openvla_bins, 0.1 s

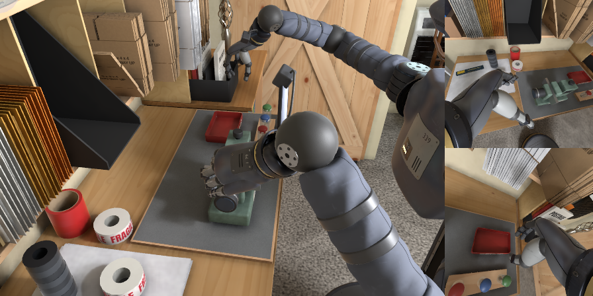R 53 -241 1181, 4 80 60, -81 -32 50, 43, tips 15 18 125, 24 76 126, 6 76 125, -10 40 66, -22 39 60. L 40 37 633, 22 25 94, 97 -9 -20, 96, tips 15 12 123, 21 -106 124, 4 -106 125, -13 -107 122, -28 -104 102. Base. Camera 751, -4 -80 -60

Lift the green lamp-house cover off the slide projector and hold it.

128 128 128 128 128 128 116 128 128 128 128 128 128 128 128 128 128 128 128 128 128 128 125 113 149 122 133 131 255 128 128 128 128 128 128 128 128 128 128 128 128 128 128 128 128 128 128
